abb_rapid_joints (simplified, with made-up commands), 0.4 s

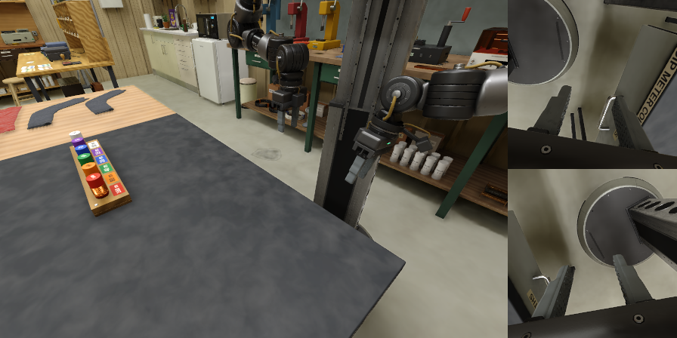R joints -18 34 -61 126 11 -88 -19, 118 -176 863, 0 0 -100, -96 27 0, 50. L joints 7 28 -69 112 -32 -71 -1, 236 86 834, 18 -19 -96, 94 -25 23, 51. Torso joints 945. Base. Camera 768 151 1189, -66 -48 -57, -57 82 -2
T_ROB_R: MoveAbsJ [-18.1,34.2,-60.7,125.9,10.6,-87.9,-19.0], v10, fine, tool0;
T_ROB_R: g_MoveTo 50.2;
T_ROB_L: MoveAbsJ [7.4,28.3,-69.0,111.9,-31.8,-71.0,-1.2], v10, fine, tool0;
T_ROB_L: g_MoveTo 50.5;
Set_torso [945.4];
Set_base [0.0,0.0,0.0];

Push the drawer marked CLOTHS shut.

Stop;
